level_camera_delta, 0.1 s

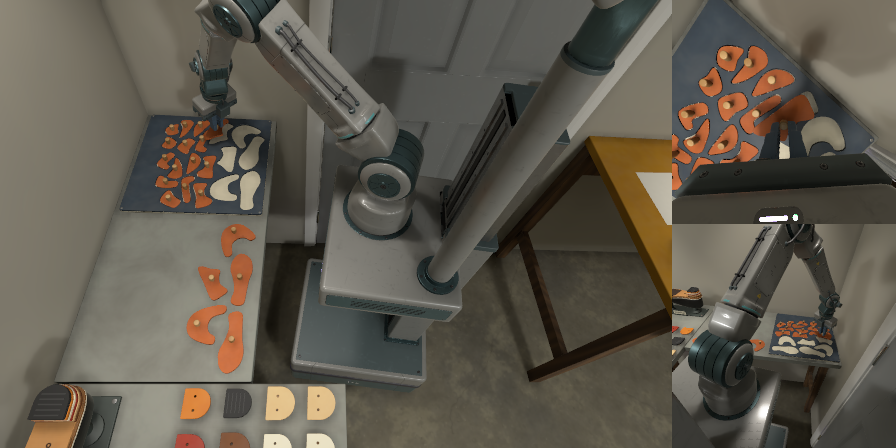R -283 821 858, -14 98 13, 69 0 73, 11. Base. Camera 1687, 7 84 54, 100 -8 0

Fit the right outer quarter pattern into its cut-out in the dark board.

R505504511501503500489
